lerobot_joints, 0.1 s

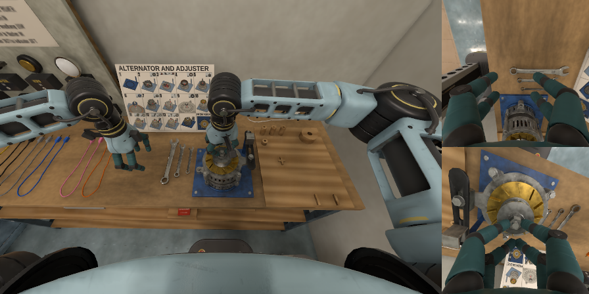R joints 91 21 -89 108 -97 88 159, 417 2 168, 14 4 -99, -30 95 0, 15, tips 19 -15 131, 19 16 131, -19 6 130, -19 -5 130. L joints 110 72 -110 128 -86 86 54, 379 259 163, 1 0 -100, 100 0 1, 55, tips 19 35 132, 19 -36 131, -19 -35 131, -19 35 131. Torso joints 739. Base. Head 0 54. Camera 126 1 577, 58 0 -81, 0 -100 0
{"right_j1.pos": 91.0, "right_j2.pos": 21.3, "right_j3.pos": -88.9, "right_j4.pos": 107.6, "right_j5.pos": -96.6, "right_j6.pos": 88.2, "right_j7.pos": 158.9, "right_grip.pos": 13, "right_thumb_x.pos": 18.6, "right_thumb_y.pos": -15.0, "right_thumb_z.pos": 130.7, "right_index_x.pos": 18.6, "right_index_y.pos": 15.7, "right_index_z.pos": 130.6, "right_middle_x.pos": -18.6, "right_middle_y.pos": 5.8, "right_middle_z.pos": 130.2, "right_ring_x.pos": -18.6, "right_ring_y.pos": -5.3, "right_ring_z.pos": 130.2, "left_j1.pos": 110.5, "left_j2.pos": 72.3, "left_j3.pos": -110.0, "left_j4.pos": 128.0, "left_j5.pos": -85.8, "left_j6.pos": 85.7, "left_j7.pos": 54.2, "left_grip.pos": 49, "left_thumb_x.pos": 18.7, "left_thumb_y.pos": 35.5, "left_thumb_z.pos": 131.5, "left_index_x.pos": 18.6, "left_index_y.pos": -35.6, "left_index_z.pos": 131.3, "left_middle_x.pos": -18.6, "left_middle_y.pos": -35.2, "left_middle_z.pos": 131.1, "left_ring_x.pos": -18.6, "left_ring_y.pos": 34.6, "left_ring_z.pos": 131.1, "t1.pos": 739.1, "forward.pos": 0.0, "left.pos": 0.0, "turn_left.pos": 0.0, "pan.pos": 0.1, "tilt.pos": 54.4}

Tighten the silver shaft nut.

{"right_j1.pos": 91.0, "right_j2.pos": 21.2, "right_j3.pos": -88.8, "right_j4.pos": 107.5, "right_j5.pos": -96.6, "right_j6.pos": 88.2, "right_j7.pos": 158.7, "right_grip.pos": 16, "right_thumb_x.pos": 18.6, "right_thumb_y.pos": -18.0, "right_thumb_z.pos": 130.8, "right_index_x.pos": 18.6, "right_index_y.pos": 18.7, "right_index_z.pos": 130.6, "right_middle_x.pos": -18.6, "right_middle_y.pos": 8.8, "right_middle_z.pos": 130.2, "right_ring_x.pos": -18.6, "right_ring_y.pos": -8.3, "right_ring_z.pos": 130.2, "left_j1.pos": 110.5, "left_j2.pos": 72.4, "left_j3.pos": -110.0, "left_j4.pos": 128.0, "left_j5.pos": -85.8, "left_j6.pos": 85.7, "left_j7.pos": 54.2, "left_grip.pos": 49, "left_thumb_x.pos": 18.7, "left_thumb_y.pos": 36.1, "left_thumb_z.pos": 131.4, "left_index_x.pos": 18.6, "left_index_y.pos": -35.5, "left_index_z.pos": 131.4, "left_middle_x.pos": -18.6, "left_middle_y.pos": -35.1, "left_middle_z.pos": 131.3, "left_ring_x.pos": -18.6, "left_ring_y.pos": 34.3, "left_ring_z.pos": 131.2, "t1.pos": 739.1, "forward.pos": -0.1, "left.pos": 0.1, "turn_left.pos": 0.0, "pan.pos": 0.0, "tilt.pos": 54.4}
